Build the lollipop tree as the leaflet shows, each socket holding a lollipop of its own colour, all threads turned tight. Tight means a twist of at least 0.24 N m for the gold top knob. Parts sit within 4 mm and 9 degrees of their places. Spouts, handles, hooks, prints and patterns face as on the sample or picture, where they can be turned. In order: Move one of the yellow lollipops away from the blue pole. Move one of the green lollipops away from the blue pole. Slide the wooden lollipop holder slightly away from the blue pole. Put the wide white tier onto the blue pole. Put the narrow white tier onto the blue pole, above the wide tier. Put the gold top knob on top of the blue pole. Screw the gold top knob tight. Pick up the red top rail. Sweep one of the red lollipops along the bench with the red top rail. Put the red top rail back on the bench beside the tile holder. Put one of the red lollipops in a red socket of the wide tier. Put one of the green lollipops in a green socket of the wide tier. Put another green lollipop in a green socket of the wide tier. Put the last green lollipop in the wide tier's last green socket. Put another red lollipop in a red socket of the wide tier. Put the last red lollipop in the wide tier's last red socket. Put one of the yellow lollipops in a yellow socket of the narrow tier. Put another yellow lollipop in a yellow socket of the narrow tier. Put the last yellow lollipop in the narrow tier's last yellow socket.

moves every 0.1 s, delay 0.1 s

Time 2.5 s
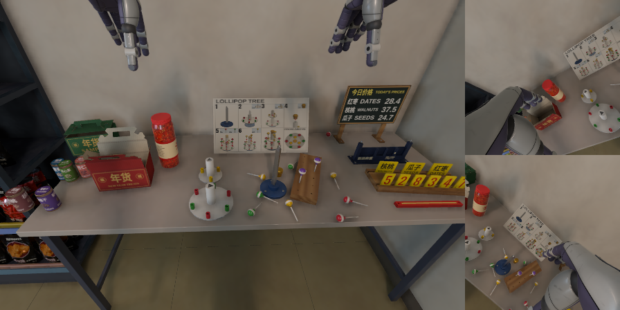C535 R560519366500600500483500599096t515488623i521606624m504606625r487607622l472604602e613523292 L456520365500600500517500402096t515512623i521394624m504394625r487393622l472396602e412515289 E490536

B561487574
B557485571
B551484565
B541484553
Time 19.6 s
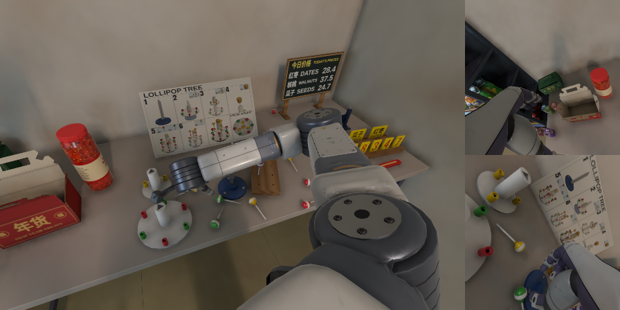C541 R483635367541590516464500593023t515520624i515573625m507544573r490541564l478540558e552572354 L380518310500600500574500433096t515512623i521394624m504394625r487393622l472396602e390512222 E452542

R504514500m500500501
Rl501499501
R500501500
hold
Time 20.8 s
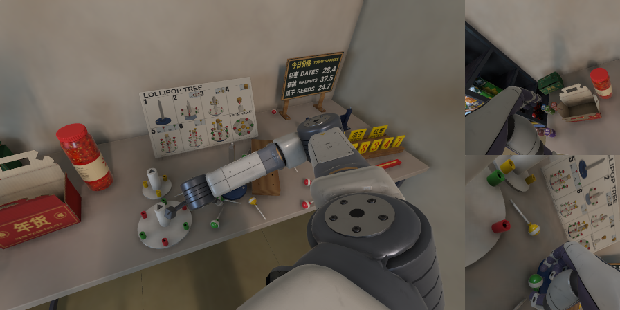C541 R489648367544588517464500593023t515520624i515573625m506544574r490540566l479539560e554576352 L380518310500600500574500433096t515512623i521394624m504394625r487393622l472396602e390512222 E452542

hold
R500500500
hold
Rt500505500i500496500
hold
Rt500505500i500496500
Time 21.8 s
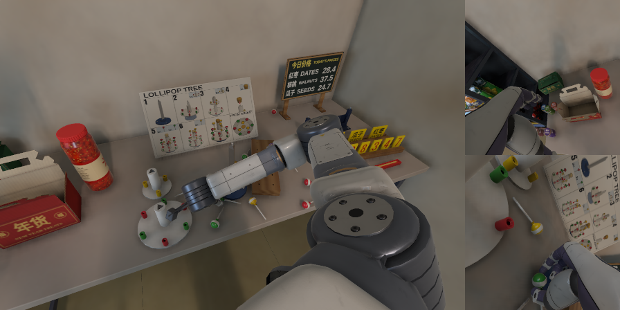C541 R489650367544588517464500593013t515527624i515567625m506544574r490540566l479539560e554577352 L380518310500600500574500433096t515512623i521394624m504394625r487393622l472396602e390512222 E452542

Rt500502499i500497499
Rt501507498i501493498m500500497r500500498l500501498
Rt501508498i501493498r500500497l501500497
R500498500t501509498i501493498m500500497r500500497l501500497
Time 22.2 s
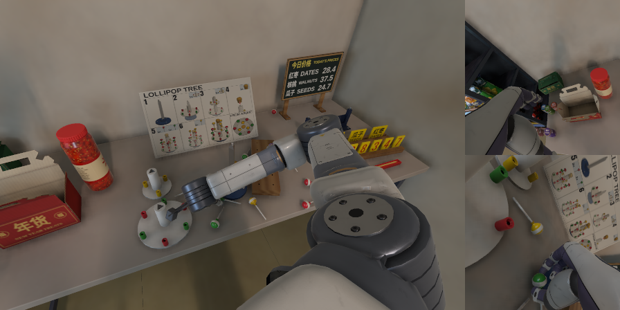C541 R489650367544588517464500593011t515528624i515566625m507544574r490540565l479539559e554577352 L380518310500600500574500433096t515512623i521394624m504394625r487393622l472396602e390512222 E452542

R499490500m500500497r500500497l501500497
R497481501m500500497r500500497
R487477511m500500497r500500497l500500498
R476479522m500500497r500500497l500500498e484492506
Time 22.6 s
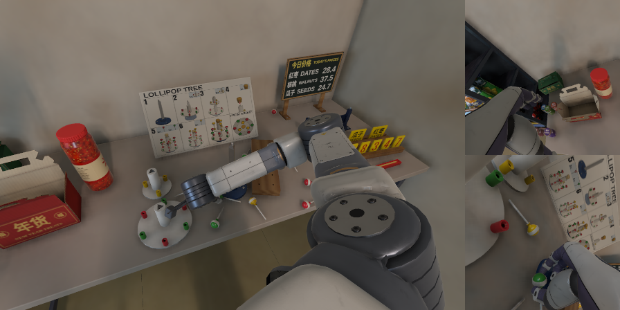C541 R489646367544588517464500593011t515529624i515566625m507544569r490540561l479539555e554575352 L380518310500600500574500433096t515512623i521394624m504394625r487393622l472396602e390512222 E452542

R467486532
R462491537m500500497r500501498l500501498
R461496539
R461497540m500500497r499501498
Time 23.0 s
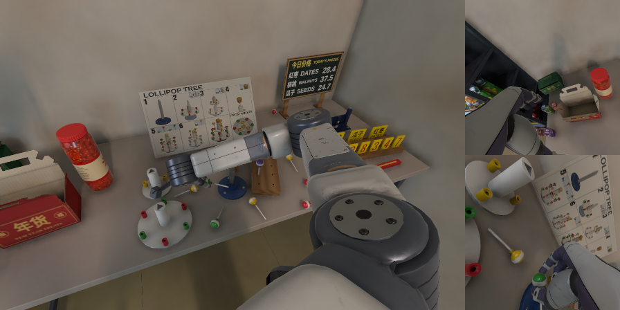C541 R477639379544588517464500593011t515529624i515566625m507544566r491540558l479540553e545574355 L380518310500600500574500433096t515512623i521394624m504394625r487393622l472396602e390512222 E452542

R462499539e461500501
R462501539m500501498r500501499l500501499
R465505535
R471509529
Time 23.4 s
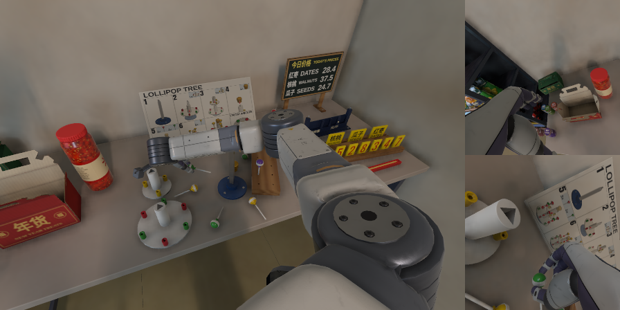C541 R461639395544588516464501593011t515529624i515566625m507544563r490541557l479541552e529574355 L380518310500600500574500433096t515512623i521394624m504394625r487393622l472396602e390512222 E452542

R483515517r499501499l500501499
R495518506
R501517501
R501513500
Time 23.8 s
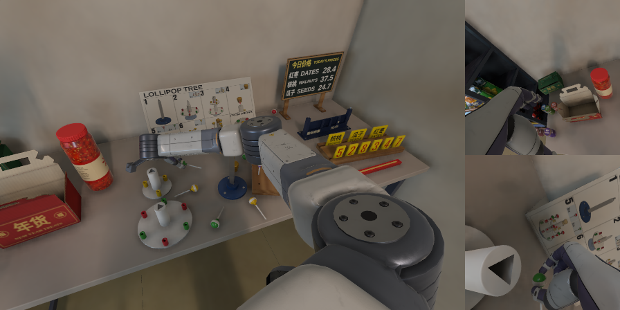C541 R453644403544588516464501593011t515529624i515566625m507545562r490542556l478542551e519577353 L380518310500600500574500433096t515512623i521394624m504394625r487393622l472396602e390512222 E452542

R500511499
R500509499
R499506500
hold
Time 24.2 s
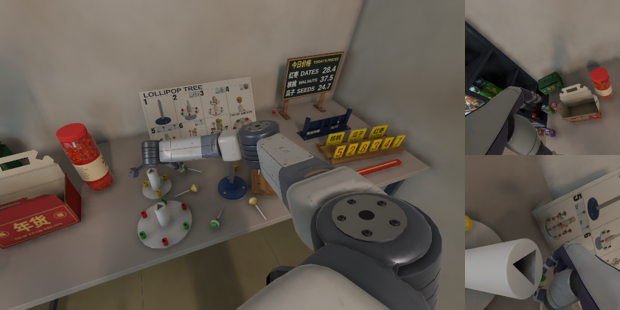C541 R453649403544588517464500593011t515529624i515566625m507545562r490542556l478542551e518580352 L380518310500600500574500433096t515512623i521394624m504394625r487393622l472396602e390512222 E452542

R500501500
hold
hold
Rt500504499i501496499
R500499500t499500500i500499500
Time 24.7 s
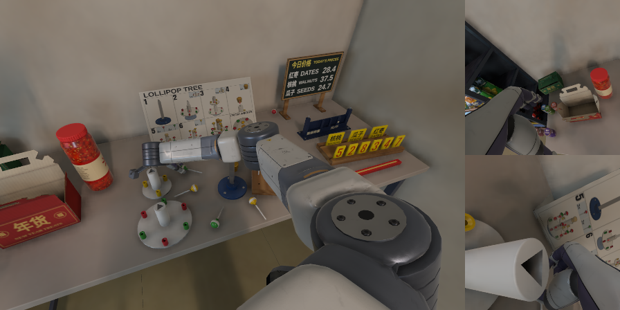C541 R453650403544588517463500593011t515529624i515566625m507545562r490542556l478542551e518580352 L380518310500600500574500433096t515512623i521394624m504394625r487393622l472396602e390512222 E452542

R499498500t500498500i500502500
R498496500t500496500i500504500
R496491498t500493500i500506500m500499503r500499502l500499501
R496485497499501501500i500504500m500498507r500498506l501497503
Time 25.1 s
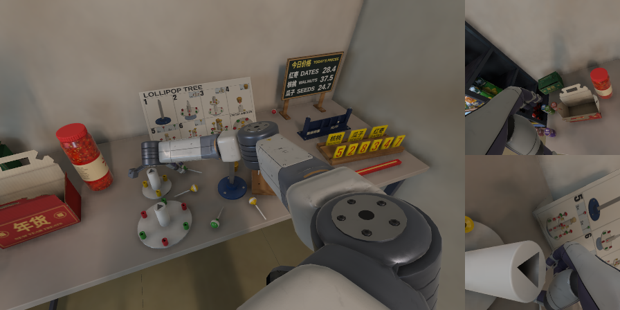C541 R453649403544588517464500593016t515526624i515569625m507545562r490542556l478542551e518580352 L380518310500600500574500433096t515512623i521394624m504394625r487393622l472396602e390512222 E452542

R511481498498504502500m500498507r500499505l500499504e515489506
R531481500496507504500m500500506l500499503e533486510
R547484502494510506500m500501505r500500502l501499505
R554487504493511507500r500500502
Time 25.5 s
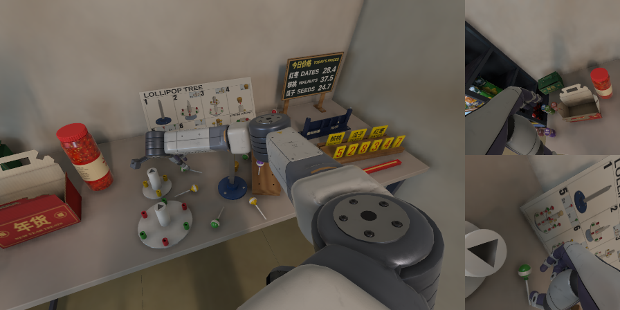C541 R460641402541591511470502595022t515521624i515572625m507543571r490541561l478540555e524576354 L380518310500600500574500433096t515512623i521394624m504394625r487393622l472396602e390512222 E452542

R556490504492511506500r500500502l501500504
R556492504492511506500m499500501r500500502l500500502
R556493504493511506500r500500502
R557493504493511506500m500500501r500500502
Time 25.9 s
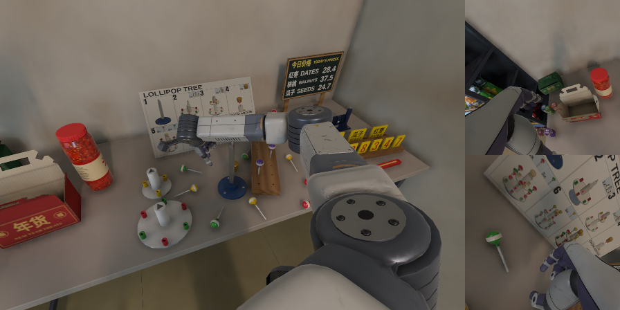C541 R483637403532595495485510598022t515521624i515572625m506544574r490541564l478539559e546572355 L380518310500600500574500433096t515512623i521394624m504394625r487393622l472396602e390512222 E452542

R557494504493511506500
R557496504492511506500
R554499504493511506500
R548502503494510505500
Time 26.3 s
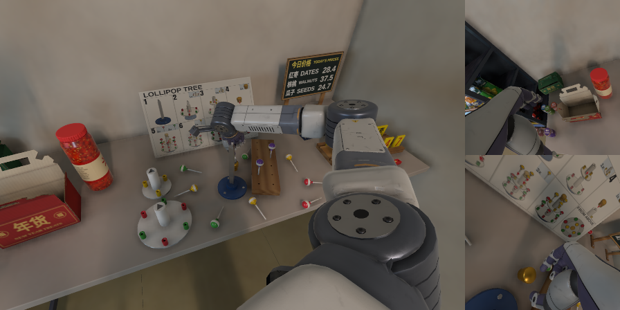C541 R506635404522596481499519598022t515521624i515572625m506544574r490541566l478539560e565566351 L380517310500600500574500433096t515512623i521394624m504394625r487393622l472396602e390512222 E452542

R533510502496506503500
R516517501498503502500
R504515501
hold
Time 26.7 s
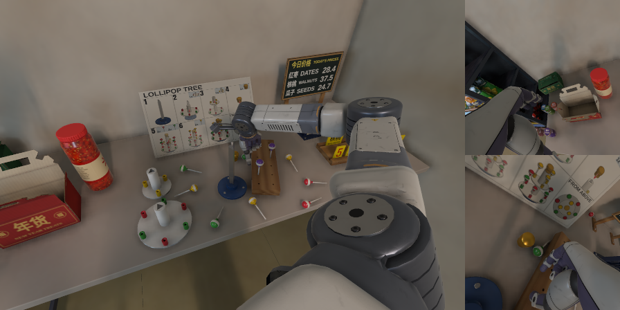C541 R517640404515596475506524597022t515521624i515572625m506544574r490541566l478539560e575562347 L380517310500600500574500433096t515512623i521394624m504394625r487393622l472396602e390512222 E452542

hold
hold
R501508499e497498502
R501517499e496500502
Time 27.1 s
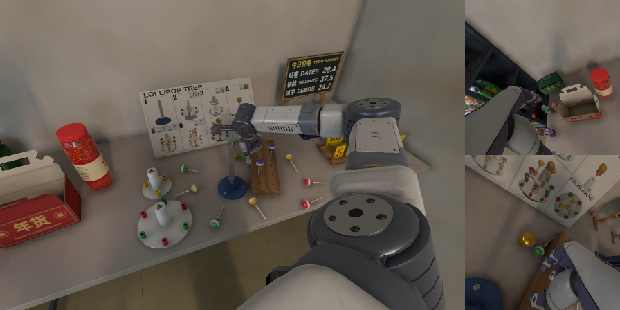C541 R517640405516596476506524597022t515521624i515572625m506544574r490541566l478539560e574563348 L380517310500600500574500433096t515512623i521394624m504394625r487393622l472396602e390512222 E452542

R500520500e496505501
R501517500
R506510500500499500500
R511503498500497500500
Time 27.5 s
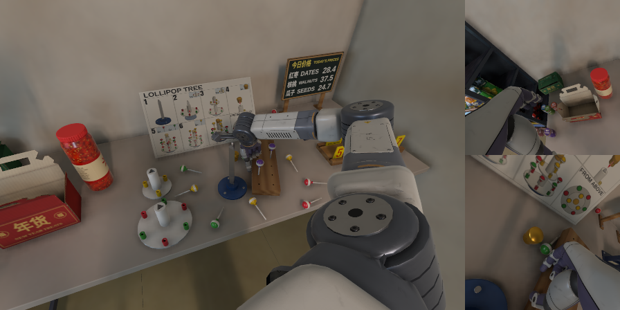C541 R518648404516596475506524597022t515521624i515572625m506544574r490541566l478539560e573564348 L380518310500600500574500433096t515512623i521394624m504394625r487393622l472396602e390512222 E452542

R513500498500497500500
R514500498500497499500
R514500498500497499500
R514500498500498499500t496499500i499500501
